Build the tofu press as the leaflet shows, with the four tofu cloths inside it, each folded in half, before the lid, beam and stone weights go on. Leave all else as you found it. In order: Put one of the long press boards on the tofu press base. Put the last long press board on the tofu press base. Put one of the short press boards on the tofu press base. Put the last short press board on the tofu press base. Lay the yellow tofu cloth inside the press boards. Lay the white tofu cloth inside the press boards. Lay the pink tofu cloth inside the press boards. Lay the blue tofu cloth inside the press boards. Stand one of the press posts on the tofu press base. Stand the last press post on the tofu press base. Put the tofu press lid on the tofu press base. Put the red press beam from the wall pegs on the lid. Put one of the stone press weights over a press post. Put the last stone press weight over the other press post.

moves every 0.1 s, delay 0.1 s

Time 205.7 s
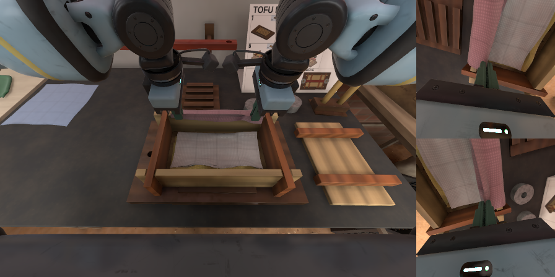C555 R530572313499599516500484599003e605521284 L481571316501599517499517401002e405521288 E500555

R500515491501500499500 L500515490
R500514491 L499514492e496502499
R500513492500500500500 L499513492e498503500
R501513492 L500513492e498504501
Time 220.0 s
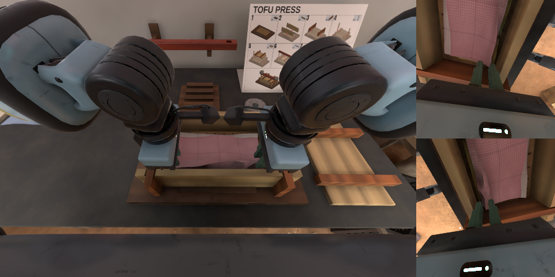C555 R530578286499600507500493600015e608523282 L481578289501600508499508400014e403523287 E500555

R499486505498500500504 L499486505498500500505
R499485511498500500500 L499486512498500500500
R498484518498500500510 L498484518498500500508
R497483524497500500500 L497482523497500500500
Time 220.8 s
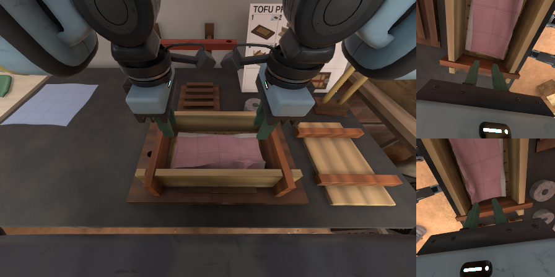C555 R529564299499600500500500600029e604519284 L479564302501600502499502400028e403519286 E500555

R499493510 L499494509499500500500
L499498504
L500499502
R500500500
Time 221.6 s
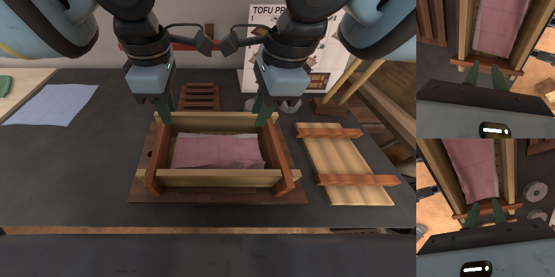C555 R528561304499600499500501600026e602518285 L478561307501600500499500400028e404518287 E500555

R503509489
R504511487500500500494
R504512487
R503512487499500500495
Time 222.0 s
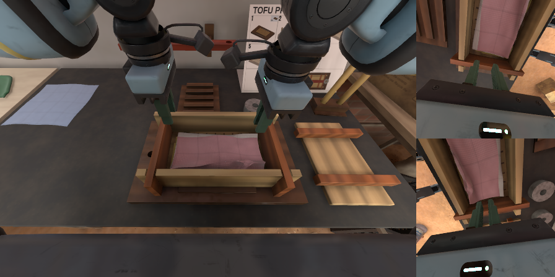C555 R529565300499600499500501600013e604520284 L478561307501600500499500400028e404518287 E500555

R503512486
R504512486500500500495
R504512487
R503512489
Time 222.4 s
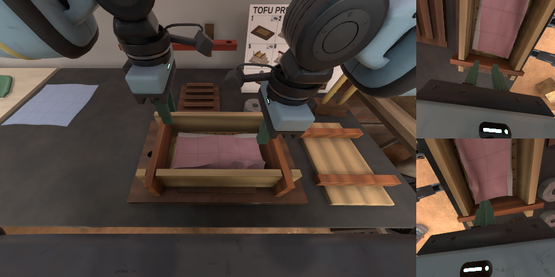C555 R531570294499600499500501600000e607522283 L478561307501600500499500400028e404518287 E500555

R501512491
R500511493
R500512494
R500512495e500503500
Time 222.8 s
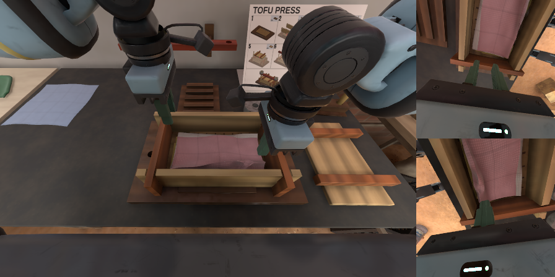C555 R532576290499600499500501600000e609525283 L478561307501600500499500400028e404518287 E500555

R501512495e500502500
R500511496
R500510497
R500509497
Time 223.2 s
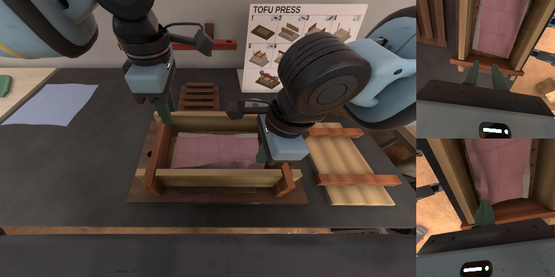C555 R532580288499600499500501600000e609526282 L478561307501600500499500400028e404518287 E500555

R500509497
R500508497
R500508497
R500509498
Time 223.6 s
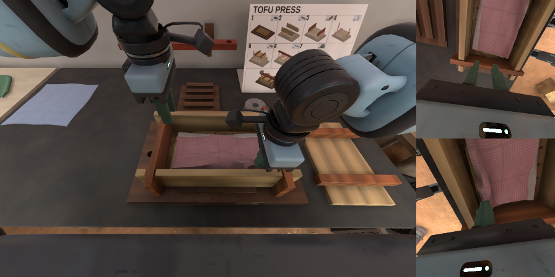C555 R532584286499600499500501600000e609528283 L478561307501600500499500400028e404518287 E500555

R500509498
R500507497
R500504498
hold
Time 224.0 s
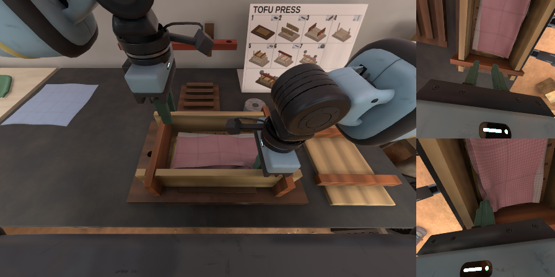C555 R532588285499600499500501600000e609530283 L478561307501600500499500400028e404518287 E500555

hold
hold
R500496500 L499500501500500500504
R500492500 L498500503500500500507
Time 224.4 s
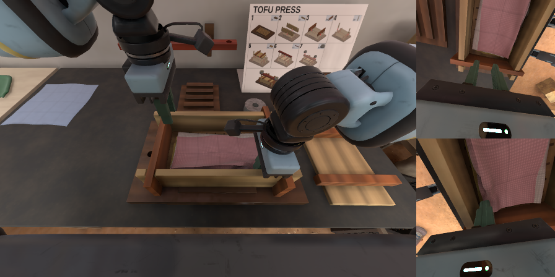C555 R532588285499600499500501600000e609531283 L478561307501600500499500400028e404518287 E500555

R500489500 L497500505
R500488500 L497500505500501500503
R500487500 L497500505
R500487500 L497500505500501500504
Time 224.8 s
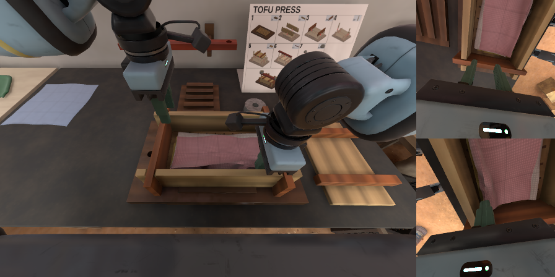C555 R532583285499600499500501600000e609528283 L477561309501600500498500400038e403519287 E500555

R500487500 L496500506
R500487501e499489498 L496500506500501500500
R500488501 L497500504
R500491500 L498500503
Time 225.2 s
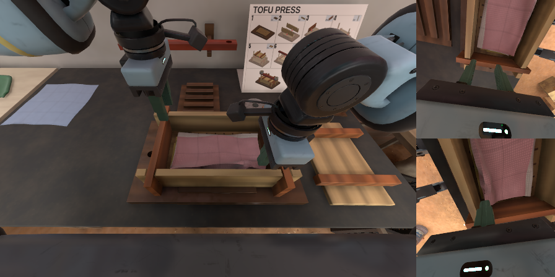C555 R532578285499600499500501600000e609525282 L475561311501600500497500400042e403519287 E500555

hold
R500499500
hold
hold
R499497505500500500510
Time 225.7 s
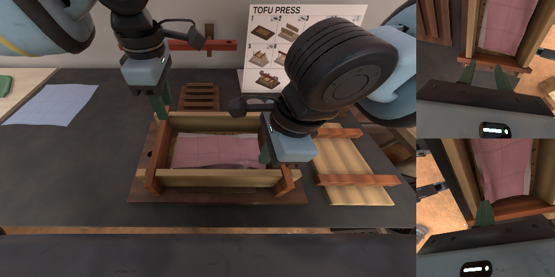C555 R532576285499600499500501600000e609524282 L475561312501600500497500400042e403520287 E500555

R498493511500500500515
R496489517500501500500
R494485523500501499515
R492481530500501499500
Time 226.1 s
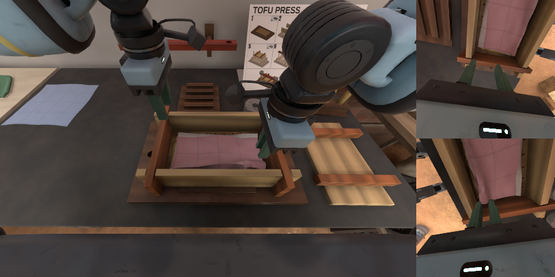C555 R530573291499600499501501600022e608523283 L475561312501600500497500400042e403520287 E500555

R491479534500501500511
R492481531
R494484526500501500504
R496488519e492492502
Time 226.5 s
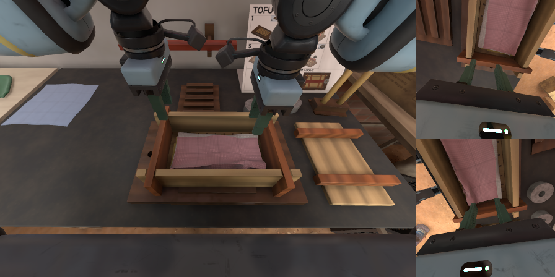C555 R527564304500600498502502600044e602520286 L475561312501600500497500400042e403519286 E500555

R497492512
L500500500
R499499502
hold
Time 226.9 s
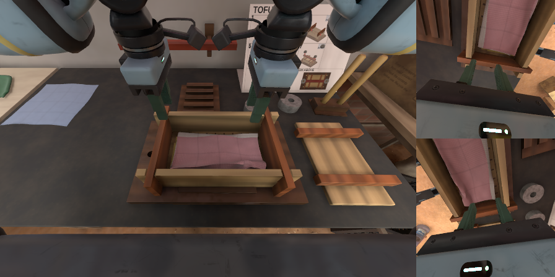C555 R526561309500600498502502600044e598517286 L475561312501600500497500400042e403519286 E500555

hold
hold
B500502500
B500504500
B501506500
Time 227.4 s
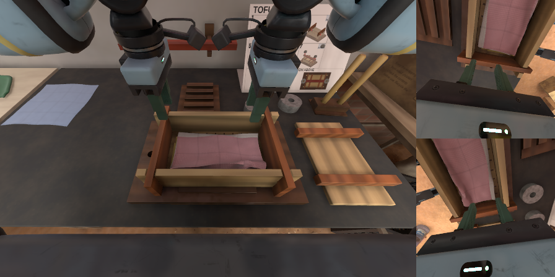C555 R525561309500600499502501600044e598517286 L475561312501600500497500400042e403519286 E500555

B501509500
B501512500
B502515500
L499500500 B502517500
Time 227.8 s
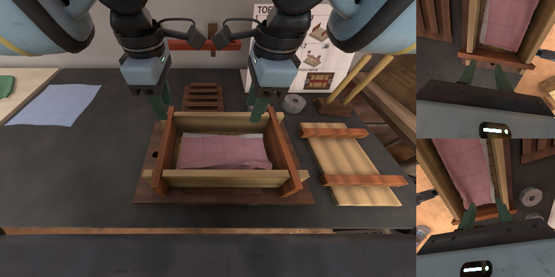C555 R526561309500600499502501600044e599517286 L475561312501600500497500400042e403519286 E500555

R500500500 L499500501500501500500 B502519500
B503522500
L500500500 B503524500
B503526500
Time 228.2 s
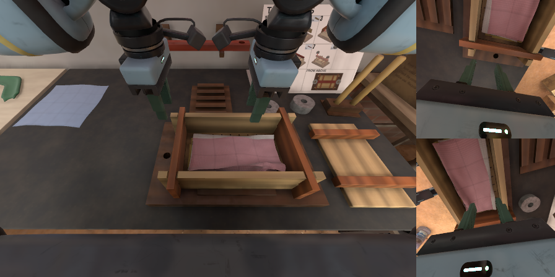C555 R526561309500600499503501600044e600517286 L475561312501600500496500400042e404519286 E500555

B503528500
B503530500
B503532500
B504533500
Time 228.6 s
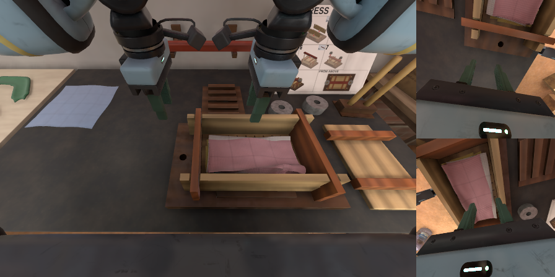C555 R526561309500600499503501600044e600517286 L475561312501600500496500400042e404519286 E500555

B504534500
B504536500
B504537500
B505538500
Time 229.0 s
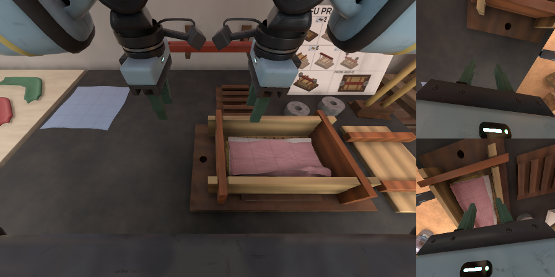C555 R526561309500600499502501600044e600517286 L475561312501600500496500400042e404519286 E500555

B505539500
B504539499
B504539500
B505540500
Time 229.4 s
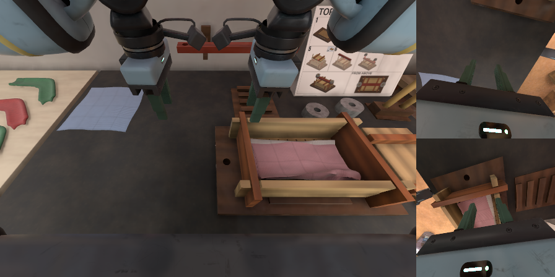C555 R526561309500600498503502600044e601517286 L475561312501600500496500400042e405519286 E500555

B505540500
B504540500
B504539500
B504538500
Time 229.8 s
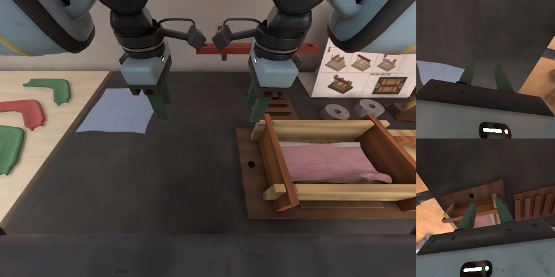C555 R526561309500600498503502600044e601517286 L475561312501600500496500400042e405519286 E500555

B505538500
B505537500
B504536500
B503534500
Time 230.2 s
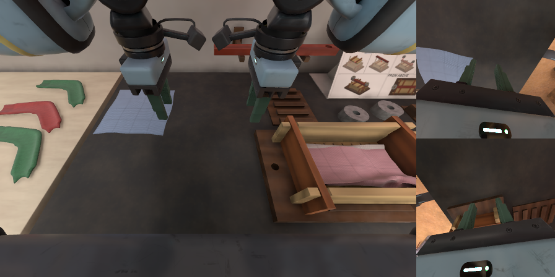C555 R526561309500600498503502600044e601517286 L475561312501600500496500400042e405519286 E500555

B504533500
B504532500
B503530500
B503528499
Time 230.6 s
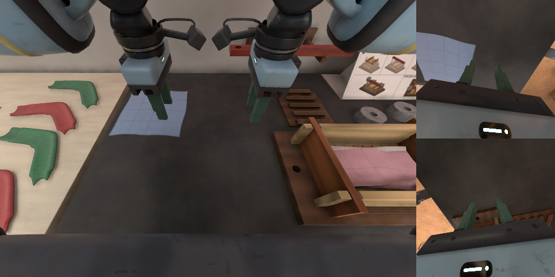C555 R526561309500600498503502600044e600517286 L475561312501600500496500400042e404519286 E500555

B503526499
B503524500
B503522501
B502519500
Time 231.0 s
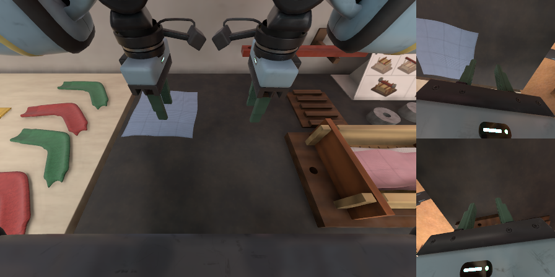C555 R526561309500600499503501600044e600517286 L475561312501600500496500400042e404519286 E500555

B502517500
B501514500
B501512500
B501509500
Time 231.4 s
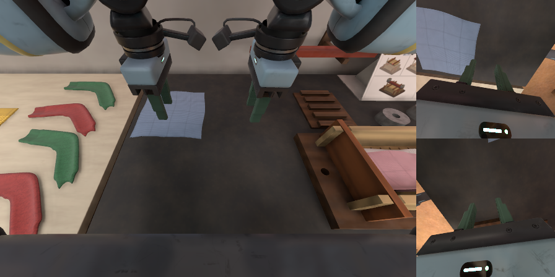C555 R526561309500600498503502600044e599517286 L475561312501600500496500400042e403519286 E500555

B501506500
B501504500
hold
hold
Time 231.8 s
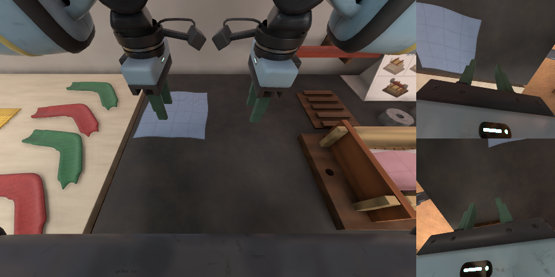C555 R526561309500600499503501600044e599517286 L475561312501600500496500400042e403519286 E500555

hold
R497502504 L497502504
R493505509 L493505509
R487509515 L487509515
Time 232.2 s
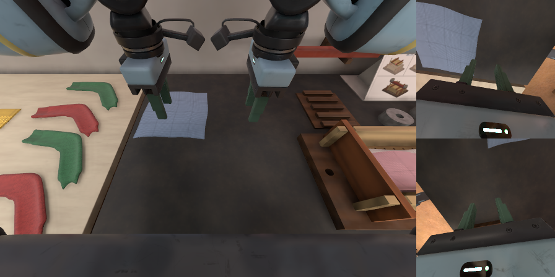C555 R525562310500600499502501600044e598518287 L474561313501600500496500400042e402520287 E500555

R483512520 L483512520
R479515525 L480514524
R477516528 L479516527
R477516529 L477517528
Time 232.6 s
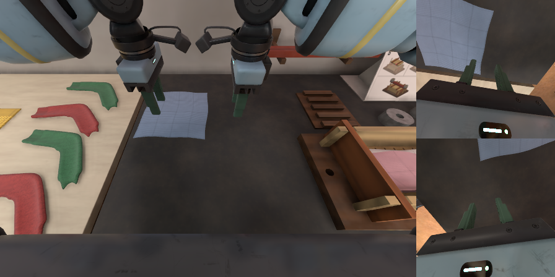C555 R517567319500600498502502600044e590520291 L466567322501600500496500400042e399524286 E500555

R477516529e469506509 L477516528e494507498
R476516529 L477516528500499500500
R476516529 L478516528
R476517529 L477517528
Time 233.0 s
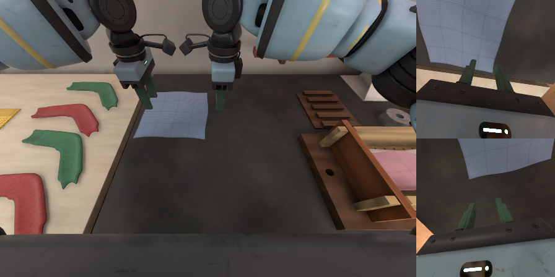C555 R506574332500600498502502600044e576524295 L456574335501600499497499400042e397528285 E500555

R477517528 L478516528
R478516526 L480516525
R481517523 L483517522
R486517517 L487517517
